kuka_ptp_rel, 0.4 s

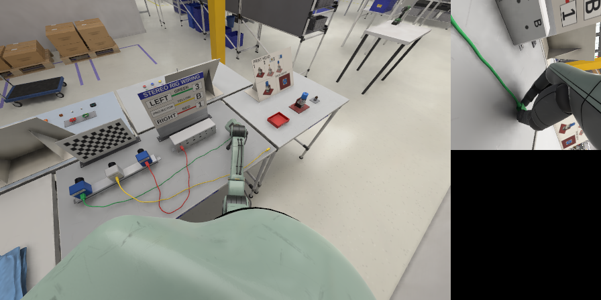R joints -30 23 87 3 -59 -52, 691 345 19, 55 -17 -82, 34 94 4, 1, tips 19 43 149, 21 72 151, 8 53 88, -13 48 79. Torso joints 657. Base. Head 34 54. Camera 90 40 748, 49 32 -81, 55 -83 0

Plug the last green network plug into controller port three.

GRIP(0.0)
SET_thumb({thumb_x 0.9, thumb_y 11.9, thumb_z -4.6})
SET_index({index_x 1.7, index_y -11.0, index_z -4.8})
SET_middle({middle_x 0.0, middle_y 0.5, middle_z -5.2})
SET_ring({ring_x 0.0, ring_y 0.1, ring_z -4.4})
